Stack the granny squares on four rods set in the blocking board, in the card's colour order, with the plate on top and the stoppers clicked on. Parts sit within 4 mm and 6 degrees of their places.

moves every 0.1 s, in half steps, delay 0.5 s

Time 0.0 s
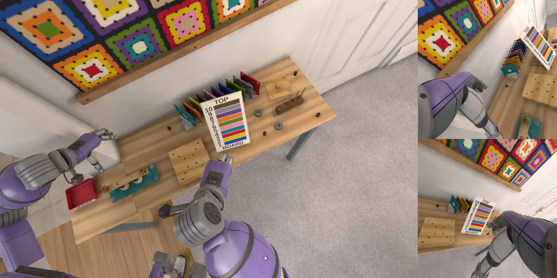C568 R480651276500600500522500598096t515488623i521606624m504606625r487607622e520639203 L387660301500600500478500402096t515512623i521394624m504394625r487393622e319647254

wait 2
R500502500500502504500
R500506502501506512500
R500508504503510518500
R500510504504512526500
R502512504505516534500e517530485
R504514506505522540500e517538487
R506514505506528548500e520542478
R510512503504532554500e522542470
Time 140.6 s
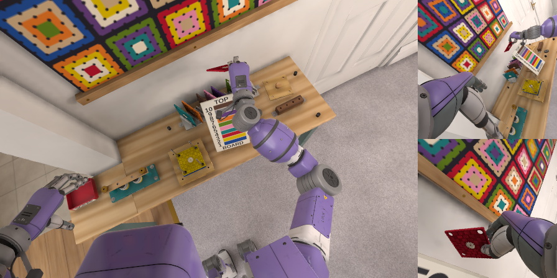C568 R492662376492560580495420559002t515537624i525554625m506555625r490542556e553674276 L393629260493598516483514403096t515512623i521394624m504394625r487393622e356635186

R464492469520488468500
R466494469520488468500
R466498467518488468500
R466498467518488468500
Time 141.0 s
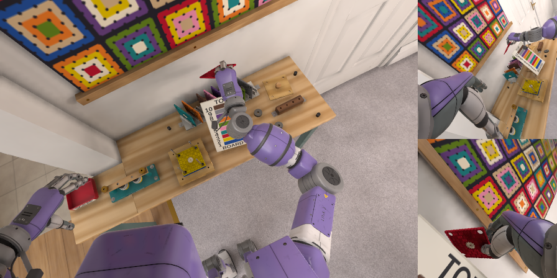C568 R484659370498549587471416547002t515537624i525554625m506555625r490542556e554673276 L393629260492598516483514403096t515512623i521394624m504394625r487393622e356635186

R466500469520488468500
R468502469520488470500e508488501
R470502468520488470500
R472502468520488468500
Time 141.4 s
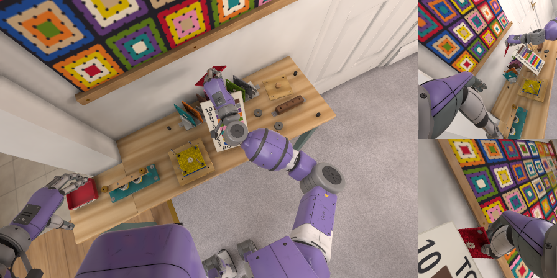C568 R477656363501536593448421531002t515537624i525554625m506555625r490542556e555672276 L393629260493598516483514403096t515512623i521394624m504394625r487393622e356635186

R474508466518488468500
R476508467520488468500
R480510467520488468500
R484512470518488468500
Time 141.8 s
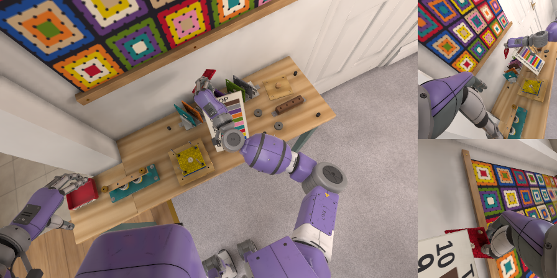C568 R469656356499520598427433513002t515537624i525554625m506555625r490542556e557670276 L393629260493598516483514403096t515512623i521394624m504394625r487393622e356634186

R484512468518488468500
R486514468520488468500
R488516468520486468500
R490516470518486468500
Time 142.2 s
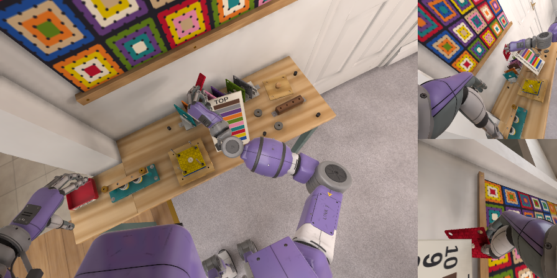C568 R464657349493506600413452497002t515537624i525554625m506555625r490542556e559668276 L393629260493598516483514403096t515512623i521394624m504394625r487393622e356634186

R490518470518488468500
R490518470518488468500
R492518471520488468500
R492518471520488468500e513470506
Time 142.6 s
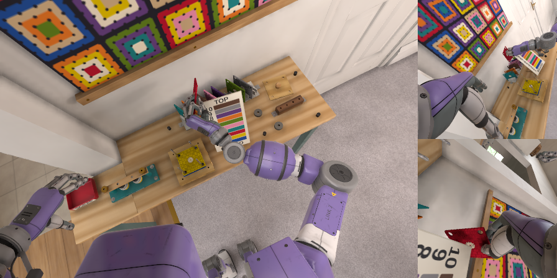C568 R460659342486495599405472485002t515538624i525554625m506555625r490542556e562665275 L393629260493598516483514403096t515512623i521394624m504394625r487393622e356634186

R492518469518488468500e511468506
R494516471518490468500
R494516471520488468500
R494518469518488468500
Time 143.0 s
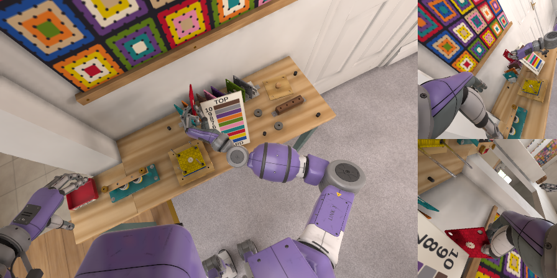C568 R458663336475486596403497474002t515538624i525554625m506555625r490542556e565661275 L393629260493598516483514403096t515512623i521394624m504394625r487393622e356634186

R494518471518488468500
R492518471518488468500
R494516471520488468500
R494514471518486468500
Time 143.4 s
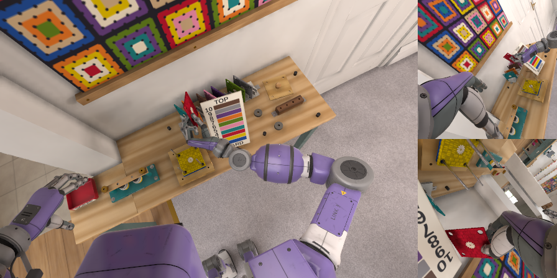C568 R456666328461479590409527467002t515538624i525554625m506555625r490542556e567655276 L393629260493598516483514403096t515512623i521394624m504394625r487393622e356634186

R494516473518486468500
R494516473518486468500
R494516473518486468500
R494514473520486468500
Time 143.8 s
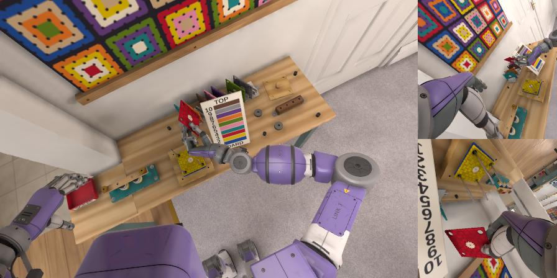C568 R454670323450477584420549465002t515538624i525554625m506555625r490542556e568649277 L393629260492598516483514403096t515512623i521394624m504394625r487393622e356634186

R493514475518484468500
R495516475518484468500
R496514473518486468500
R494514473518486468500e469450518
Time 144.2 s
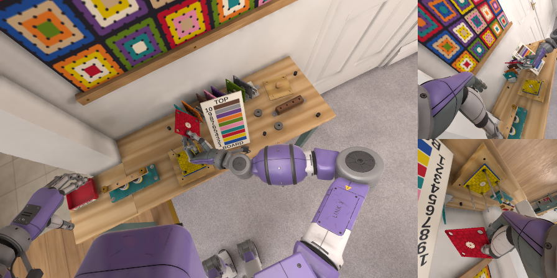C568 R452674316435480574440573467002t515538624i525554625m506555625r490542556e567642280 L393629260492598516483514403096t515512623i521394624m504394625r487393622e356634186

R493514475518486468500
R493516475518486468500
R493518475518484470500e472476512
R493522475518484470500e472492512
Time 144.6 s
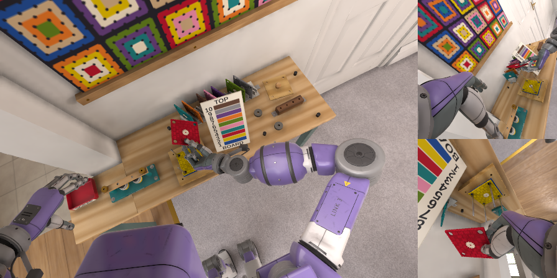C568 R451677310425485564459587472002t515538624i525554625m506555625r490542556e564634283 L393629260492598516483514403096t515512623i521394624m504394625r487393622e356634186

R493528479518486470500e470502514
R493534481518486472500e466504516
R494538487513490482500e468510514
R497542492506496489500e478520511
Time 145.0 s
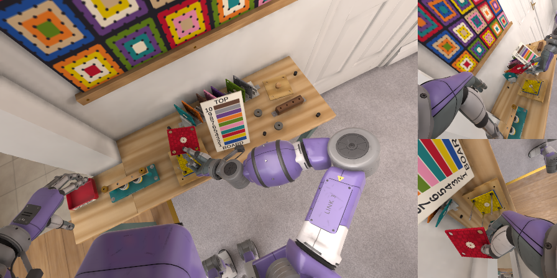C568 R449681304415497553486598483002t515538624i525554625m506555625r490542556e557625286 L393629260493598516483514403096t515512623i521394624m504394625r487393622e356634186

R498522498
hold
R500502498500500500500
Rt502516494i497492497r500501500
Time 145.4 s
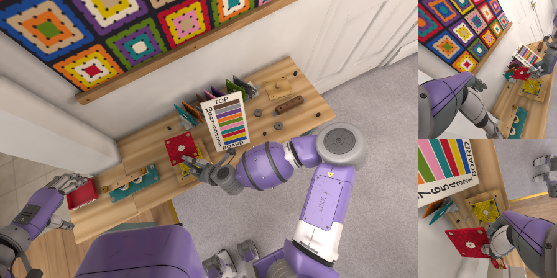C568 R448687299411507545504600494002t515538624i525554625m506555625r490542556e551626289 L393629260492598516483514403096t515512623i521394624m504394625r487393622e356635186

hold
hold
hold
hold
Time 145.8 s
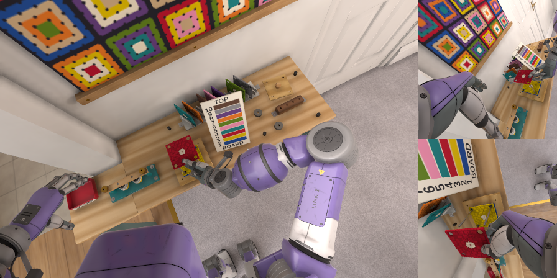C568 R447691299411509545507600496002t515538624i525554625m506555625r490542556e549628290 L393629260492598516483514403096t515512623i521394624m504394625r487393622e356635186

hold
hold
R500516500500500498500e496516501
R498532500501500496500e496530503
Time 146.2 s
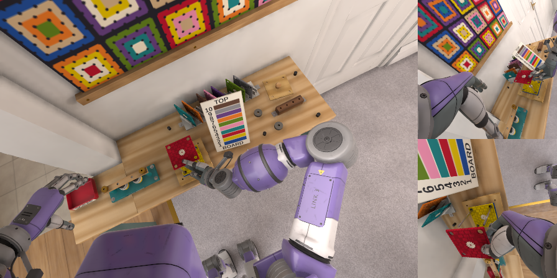C568 R447691299411509545507600496002t515538624i523555626m506555625r490543556e549628290 L393629260493598516483514403096t515512623i521394624m504394625r487393622e356635186

R498534500499500496500e494530503
R500528500
R500534500492500497500
R500540500487500494500
R500550502479500491500
R499556504473500488500e475496509
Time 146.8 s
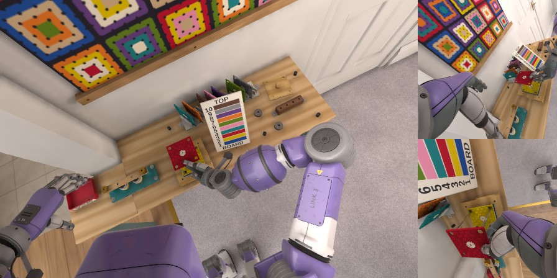C568 R447696299411510545509599496002t515538624i523555626m506555625r490543556e548632290 L393629260492598516483514403096t515512623i521394624m504394625r487393622e356634186

R499546504477500489500e479498507
R500532502483500492500e487502504
R500518500e492500503
Re496498501
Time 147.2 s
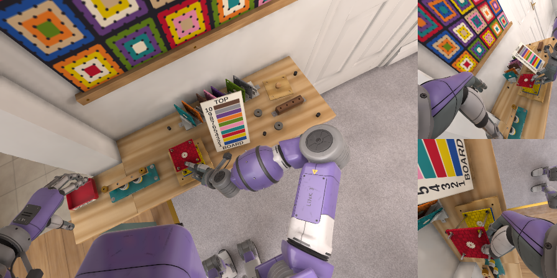C568 R447705299412518543514598486002t515538624i523555626m506555625r490543556e546634291 L393629260492598516483514403096t515512623i521394624m504394625r487393622e356634186

hold
hold
hold
Rt501508498i499496499m500497499
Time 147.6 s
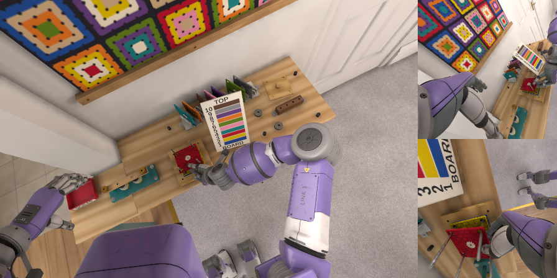C568 R447713299413528540519595474002t515538624i523555626m506555625r490543556e542634292 L393629260492598516483514403096t515512623i521394624m504394625r487393622e356634186

Rt500501500i500499500m500499500
Rt500499500i500501500m500501500
Rt500499500i500502500m500502500
Rt500498499i500502499m500502499
Rt500497500i500503500m500503500
Rt500497500i500503500m500503500
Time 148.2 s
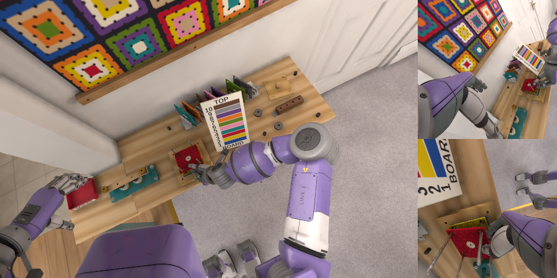C568 R447713299413529540519595474004t514537625i523555626m506555626r490543556e542634292 L393629260493598516483514403096t515512623i521394624m504394625r487393622e356634186

Rt500499500i500502500
hold
hold
hold
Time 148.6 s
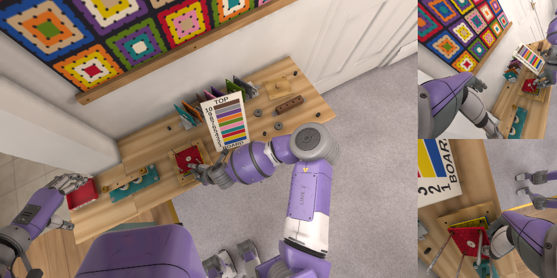C568 R447713299413529540519595474008t514535624i524558626m506558625r490543556e542634292 L393629260493598516483514403096t515512623i521394624m504394625r487393622e356634186

R506498489
R511498477
R511498477
R506500483
R506498485498500500500
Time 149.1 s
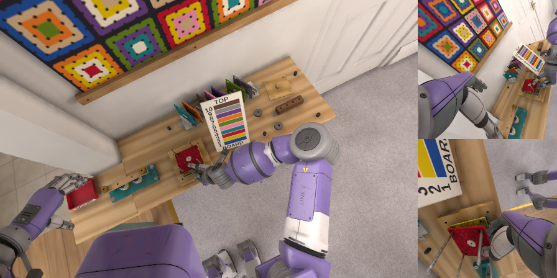C568 R447713299413529540519595474012t514534624i524560626m506560626r490543556e542634292 L393629260493598516483514403096t515512623i521394624m504394625r487393622e356634186

R508494483498502502500
R506482485495508509500
R503470490492514517500i500501500r500499502
R498462502489520523500r500499505
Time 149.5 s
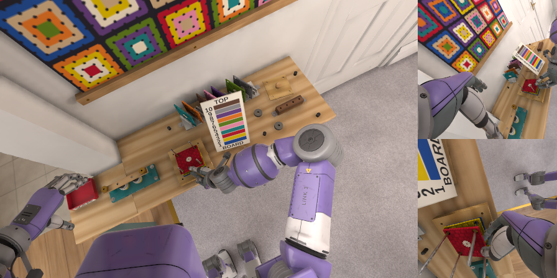C568 R449713295413529540519595474012t514534624i524560626m506560626r490543556e544635292 L393629260493598516483514403096t515512623i521394624m504394625r487393622e356634186

R495462509487524524500r500499505
R492464515486526526500t501500500i500499500r500499505
R491466521488526527500i500499500r500499505
R495468525486526528500r500499504
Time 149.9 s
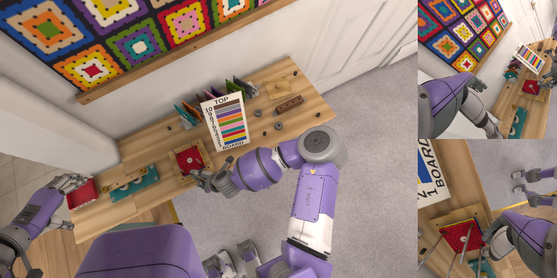C568 R450708292414524545509594468012t514534624i524560626m506560626r490543557e549637290 L393629260493598516483514403096t515512623i521394624m504394625r487393622e356634186

R496474528486524528500r500499503
R496480532486524528500
R495484534486524526500
R497486536486524528500
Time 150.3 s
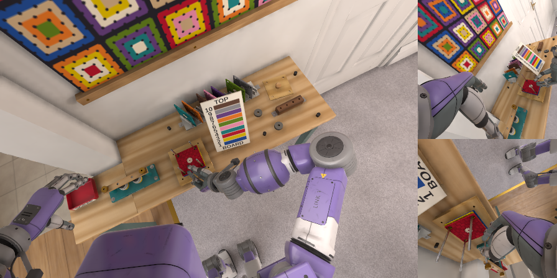C568 R449701296420514558488591460012t515534624i524560626m506560626r490541563e555642287 L393629260493598516483514403096t515512623i521394624m504394625r487393622e356634186

R497490534486524528500
R496492532486524528500
R492490529486524526500
R488488527486524526500
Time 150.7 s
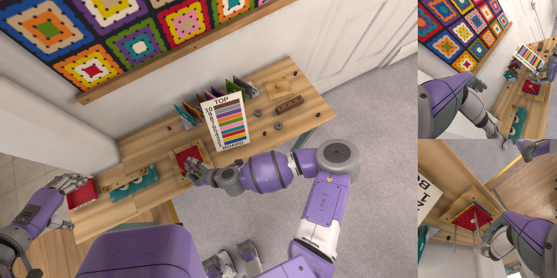C568 R448695304431505572459580456012t515534624i524560626m506560626r490540566e559648284 L393629260493598516483514403096t515512623i521394624m504394625r487393622e356634186

R487488524486524528500
R487490522486524528500
R487492520484522528500
R487492518484522528500
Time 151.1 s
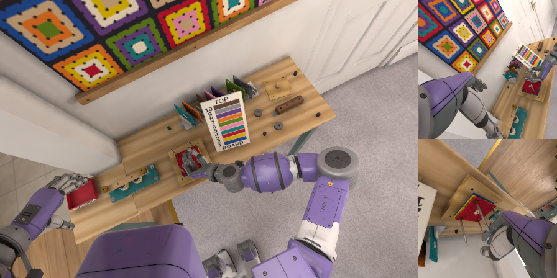C568 R448693310443501582439566457011t515534624i524560626m506560626r490540566e560656281 L393629260493598516483514403096t515512623i521394624m504394625r487393622e356634186

R489494519486522528500
R492494517486524528500
R494494515486522528500
R494494515486522530500e480536485
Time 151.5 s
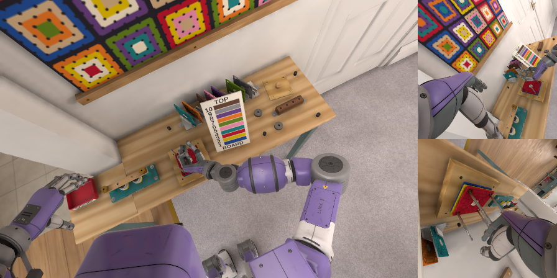C568 R445691316457500590420547462011t515534624i524560626m506560626r490540566e557665279 L393629260492598516483514403096t515512623i521394624m504394625r487393622e356634186

R496496514486522528500e478534487
R496496514484524528500
R494496513484524528500
R494494513486522528500
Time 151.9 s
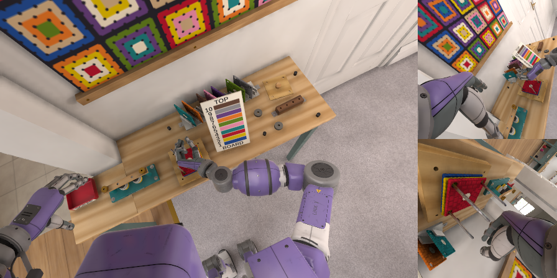C568 R444690320473504596407525473011t515534624i524560626m506560626r490540566e553674276 L393629260492598516483514403096t515512623i521394624m504394625r487393622e356634186

R494496513486522528500
R494496513486522526500
R494496515486522528500
R494496515486522528500
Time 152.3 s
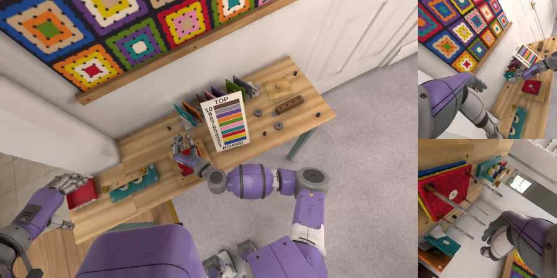C568 R444689323488511599401503488011t515534624i524560626m506560626r490540566e547681273 L393629260492598516483514403096t515512623i521394624m504394625r487393622e356635186

R494494513486522528500
R494494513486524528500
R496494516486524528500e457518488
R496496516486522528500
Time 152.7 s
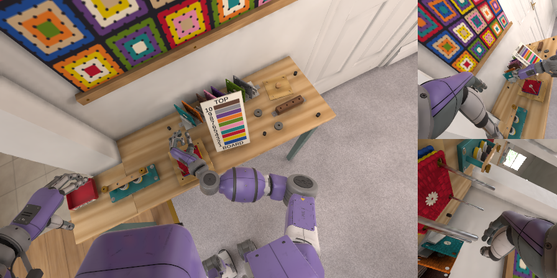C568 R443689326501521598402481505011t515534624i524560626m506560626r490540566e540689269 L393629260492598516483514403096t515512623i521394624m504394625r487393622e356634186

R496494516486522528500
R496496516484522526500
R496494518486522526500
R495494520486524528500
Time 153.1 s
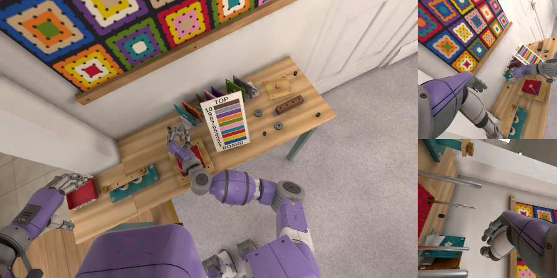C568 R443688329512532594411463524011t515534624i524560626m506560626r490540566e531694266 L393629260492598516483514403096t515512623i521394624m504394625r487393622e356634186

R496496518486524528500
R494496517486524528500
R495498520488524529500e461492505
R497500522488524529500e469482518
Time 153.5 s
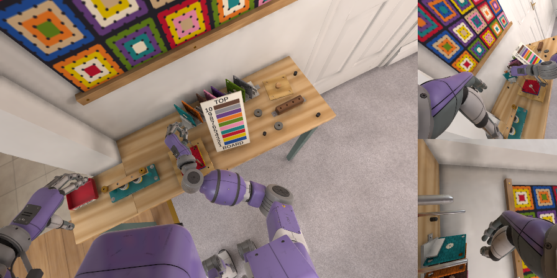C568 R442687333519547586427448545011t515534624i524560626m506560626r490540566e522697263 L393629260492598516483514403096t515512623i521394624m504394625r487393622e356634186

R497498522488522529500e473478523
R495498522488522529500e469478520
R497500522488524529500e464484511
R497500524488524529500
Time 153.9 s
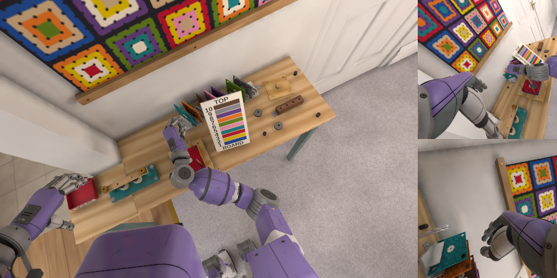C568 R441687337523560577449440562011t515534624i524560626m506560626r490540566e512697261 L393629259492598516483514403096t515512623i521394624m504394625r487393622e356634186

R497500522488524529500
R497500522486524528500e468478512
R497500522488522529500e473472519
R499498524488524529500e470476512
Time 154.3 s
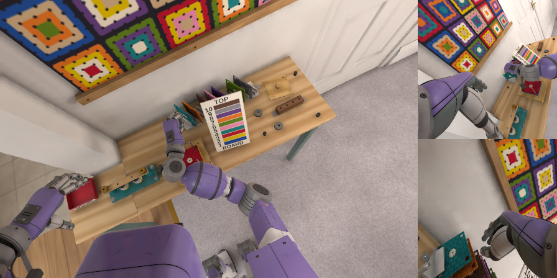C568 R440688341521570568471438573011t515534624i524560626m506560626r490540566e505693265 L393629260492598516483514403096t515512623i521394624m504394625r487393622e356634186

R499500522488524529500
R497500522488524529500
R497502522488524529500e472472512
R499502522488524527500e481466520
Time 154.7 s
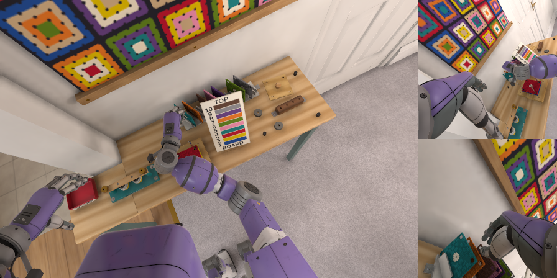C568 R440688345516580558498442581011t515534624i524560626m506560626r490540566e498689267 L393629260492598516483514403096t515512623i521394624m504394625r487393622e356634186

R501500524488524529500e487464524
R499502522488522529500e487466522
R499502522486522528500e487464522
R499504522486524528500e491462523
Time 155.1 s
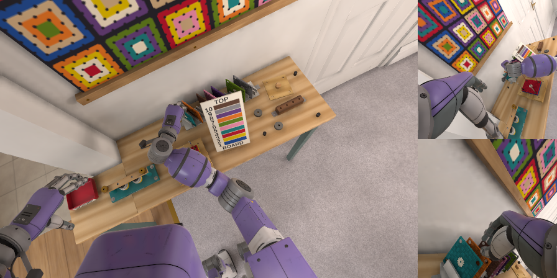C568 R439689350507588547527453584011t515534624i524560626m506560626r490540566e491684268 L393629260492598516483514403096t515512623i521394624m504394625r487393622e356634186

R499508522488524527500e495462524
R501514520491522525500e494470515
R500520518491520523500e495476509
R499532510494512515500e499490506
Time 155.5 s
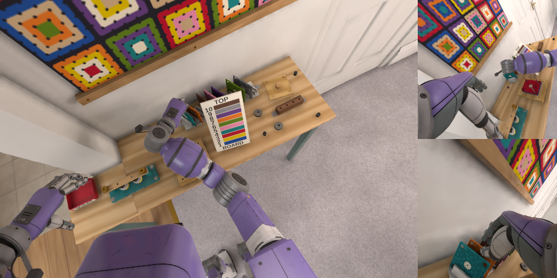C568 R438689355495592538550469581011t515534624i524560626m506560626r490540566e488676273 L393629260492598516483514403096t515512623i521394624m504394625r487393622e356634186

R499536504e504502503
R502526500498500502500
hold
R500500500500500500500
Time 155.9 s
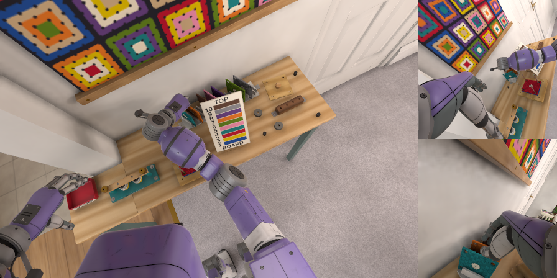C568 R438692358485593533565484574011t515534624i524560626m506560626r490540566e486670277 L393629260492598516483514403096t515512623i521394624m504394625r487393622e356634186

hold
hold
hold
hold
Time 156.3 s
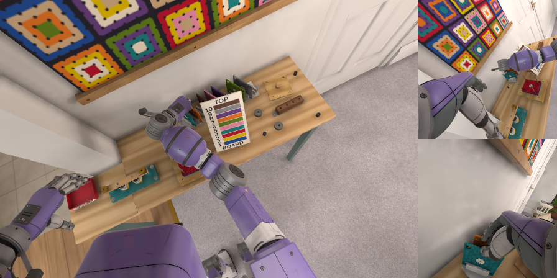C568 R438698359483593532567487573011t515534624i524560626m506560626r490540566e487670277 L393629260492598516483514403096t515512623i521394624m504394625r487393622e356634186

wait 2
R500512500
R498526500
R498532498
R498528498
R500518500
R500506500
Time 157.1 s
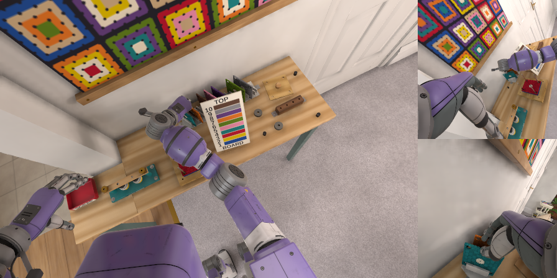C568 R437698359483593532567487573011t515534624i524560626m506560626r490540566e487670277 L393629260493598516483514403096t515512623i521394624m504394625r487393622e356634186

hold
Rm500502500
Rt500502500i500497500m500498500
Rt500504500i500495500m500495500
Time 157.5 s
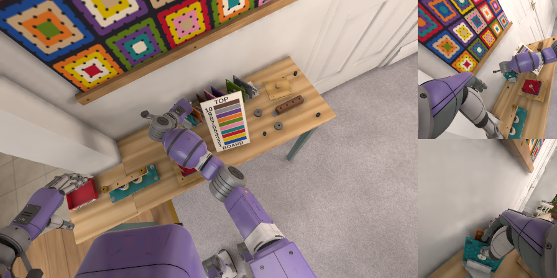C568 R437704358483593532567487573011t515534624i524560626m506559625r490540566e486672276 L393629260493598516483514403096t515512623i521394624m504394625r487393622e356634186

Ri500494500
Rt500504500i500494500m500495500
Rt500501500i500498500m500499500
Rt500507498i499497498m500498498r500500499
Rt501513495i499495497m500496497r500500497
Rt501515494i498494497m500494496
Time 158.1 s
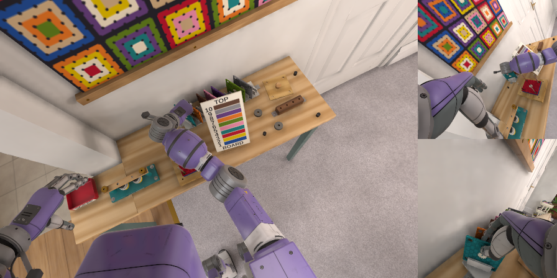C568 R437704358483593532567487573006t515536624i524557626m506556625r490540566e486672276 L393629260493598516483514403096t515512623i521394624m504394625r487393622e356634186

R500498500t501513495r500500497
R500482500i498492497m499493497r500500497
R500462500t501513496
R500436500r500500497
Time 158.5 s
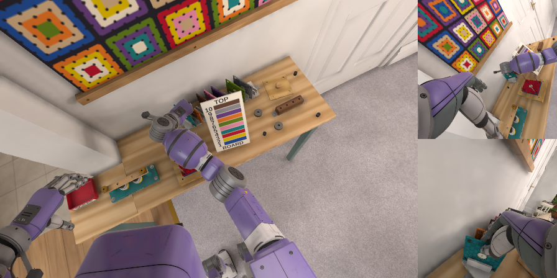C568 R437704358483593532567487573004t515536624i524555626m506555625r490540565e486672276 L393629260493598516483514403096t515512623i521394624m504394625r487393622e356634186

R500424498500500502500
R501432490497500510500t502514495r500501497
R505454478491500519500
R508468469488502527500
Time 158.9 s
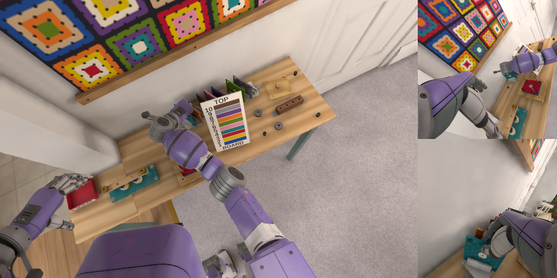C568 R437701358483593532567487573002t515538624i523555625m506555625r490540561e486671276 L393629260493598516483514403096t515512623i521394624m504394625r487393622e356634186

R509478461488502533500r500501498
R510486459487502537500
R509490461485502536500e526534489
R511492461485500536500e537528497
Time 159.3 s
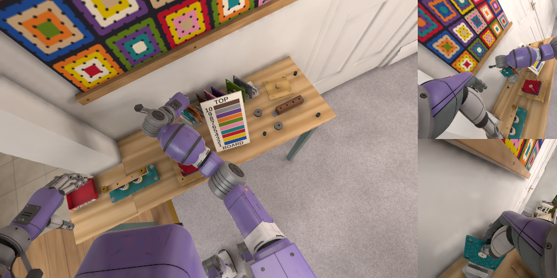C568 R437687357478593531568492573002t515537624i523554625m506555625r490541558e488669278 L393629260493598516483514403096t515512623i521394624m504394625r487393622e356634186

R513492463485500534500e544524502
R515494464485500534500e550522503
R515494464483500536500e554522501
R519494464483500534500e555520499
